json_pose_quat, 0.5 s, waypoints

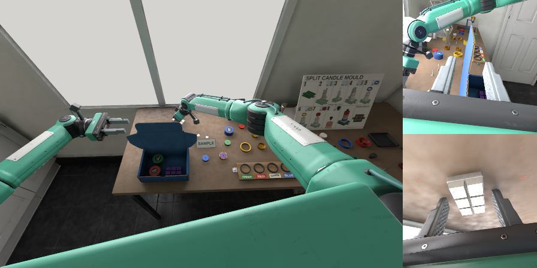R 789 -15 16, 33 34 -88, -71 70 0, 62. L 593 202 234, -19 -98 1, -98 19 0, 40. Base. Head -12 52. Camera 130 -14 709, 60 -13 -79, -21 -98 0
{"right": {"position": [0.789, -0.015, 0.016], "rotation": [0.223, -0.372, 0.896, 0.095], "gripper": 0.062}, "left": {"position": [0.593, 0.202, 0.234], "rotation": [0.547, 0.449, -0.544, 0.451], "gripper": 0.040}, "base": [0.000, 0.000, 0.000], "head": [-0.211, 0.907]}

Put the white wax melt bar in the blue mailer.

{"right": {"position": [0.789, -0.014, 0.015], "rotation": [0.222, -0.372, 0.896, 0.095], "gripper": 0.032}, "head": [-0.210, 0.907]}
